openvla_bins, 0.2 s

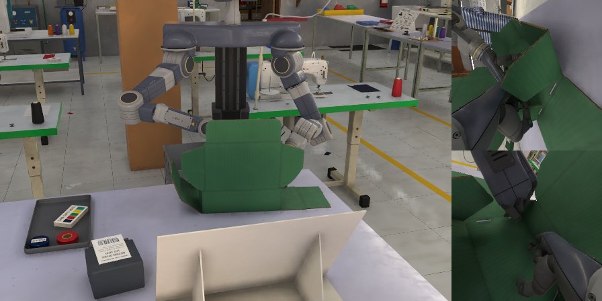R 32 152 1589, 0 93 35, 61 28 -74, 42, tips 12 8 119, 15 86 121, 7 43 74, -10 40 66, -21 39 60. L 165 132 1567, 6 93 -37, 100 -3 8, 0, tips 17 -40 106, 19 -53 109, 6 -45 62, -10 -43 56, -22 -42 51. Base. Camera 732, 0 -93 -36

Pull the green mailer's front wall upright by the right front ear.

128 125 128 128 126 128 108 129 130 126 128 124 123 128 128 128 128 128 128 128 128 128 128 128 128 128 128 128 0 128 128 128 128 128 128 128 128 128 128 128 128 128 128 128 128 128 128
